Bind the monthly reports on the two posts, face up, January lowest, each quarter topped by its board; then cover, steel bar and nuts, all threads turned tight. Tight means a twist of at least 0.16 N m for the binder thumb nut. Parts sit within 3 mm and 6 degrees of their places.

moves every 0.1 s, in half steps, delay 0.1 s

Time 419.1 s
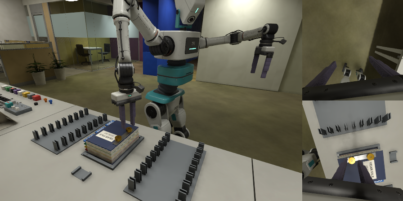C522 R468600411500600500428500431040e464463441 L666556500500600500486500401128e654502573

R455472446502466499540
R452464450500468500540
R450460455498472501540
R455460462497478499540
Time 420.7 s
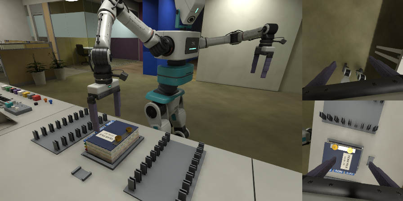C522 R451586393500600500459500409128e451469450 L666556500500600500486500401128e655502573

hold
hold
hold
hold
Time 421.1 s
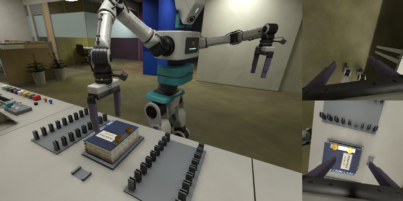C522 R451586394500600500459500409128e451469450 L666556500500600500486500401128e655502573

done
